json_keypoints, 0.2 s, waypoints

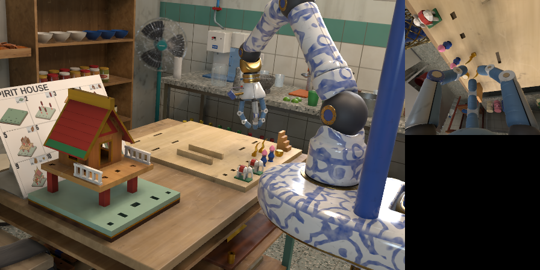R 425 -288 133, -19 0 -98, 58 -81 -11, 23, tips 0 -20 146, 17 10 146, -17 10 146. Base. Camera -197 1079 555, 49 -81 -30, -84 -54 8
{"arm": {"points": [447.9, -287.3, 251.3, 412.7, -270.1, 135.8, 437.6, -305.2, 131.2], "thumb": [0.0, -19.8, 146.4], "index": [16.6, 9.7, 146.2], "middle": [-17.4, 10.0, 146.2]}, "base": [0.0, 0.0, 0.000]}

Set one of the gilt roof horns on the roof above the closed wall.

{"arm": {"points": [433.0, -339.2, 203.8, 396.8, -321.2, 88.8, 417.6, -359.1, 84.5], "thumb": [0.0, -19.5, 146.4], "index": [16.9, 9.8, 146.4], "middle": [-17.7, 10.0, 146.3]}, "base": [0.0, -0.6, 0.000]}
